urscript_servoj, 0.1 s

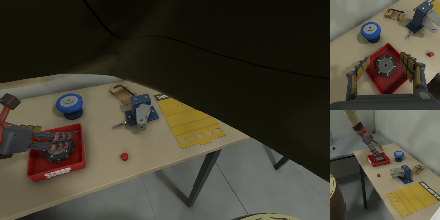R joints -55 31 33 81 -59 48 -47, 538 409 88, 55 -32 -77, -53 -85 -2, 97. Torso joints 260. Base. Camera 131 202 562, 66 -23 -72, -26 -96 6
servoj([-0.9539, 0.5416, 0.5840, 1.4089, -1.0264, 0.8447, -0.8176])
rq_move(67)
set_torso([0.260])
set_base([0.000, 0.000, 0.0000])

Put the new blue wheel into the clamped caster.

servoj([-0.9427, 0.3849, 0.6748, 1.5161, -1.3506, 0.7533, -0.7449])
rq_move(40)
set_base([0.000, 0.000, 0.0001])
